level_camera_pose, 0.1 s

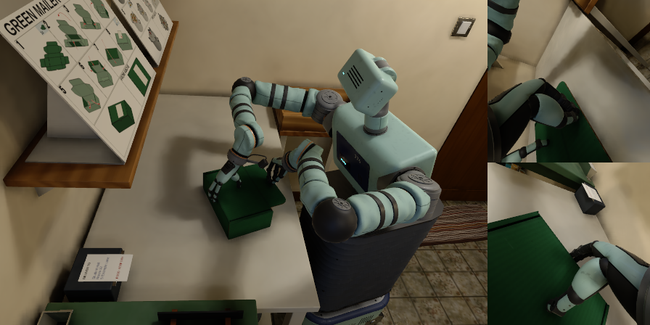R 6 745 748, 12 99 7, -83 14 -54, 81, tips 10 -5 103, 18 89 104, 3 90 105. L 156 734 806, -24 97 -11, 41 0 -91, 0, tips 12 -34 104, 18 -41 105, 4 -41 105. Base. Camera 824, 5 64 77, 100 -8 0
R502686437512599507417514446081t500500500i500500500m500500500 L539684451476597489541500409000t500500500i500500500m500500500 B500500500

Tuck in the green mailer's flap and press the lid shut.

R502687437511599507417513446081t503499501m500501500 L539689452476597489541500409000t501495499i500501499m500501500
